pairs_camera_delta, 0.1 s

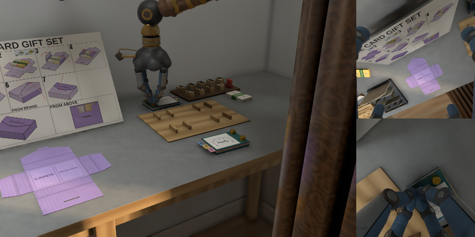R -86 -72 1229, 0 92 40, 75 -27 61, 0, tips 0 -8 180, 11 1 179, 1 10 180, -10 1 181. L -362 -331 918, 0 90 44, 67 -33 66, 195, tips 0 110 179, 110 0 179, 0 -110 179, -110 0 179. Camera 470, 0 -92 -40

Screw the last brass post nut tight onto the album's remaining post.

R: position x=+0 y=+5 z=+4 rotation rx=+0.7 ry=+22.4 rz=+10.0 thumb thumb_x=+0 thumb_y=+23 thumb_z=-15 index index_x=-32 index_y=-1 index_z=-23 middle middle_x=-1 middle_y=-32 middle_z=-23 ring ring_x=+35 ring_y=-1 ring_z=-25 | L: position x=-1 y=+0 z=+1 rotation rx=-0.1 ry=+0.0 rz=-0.1
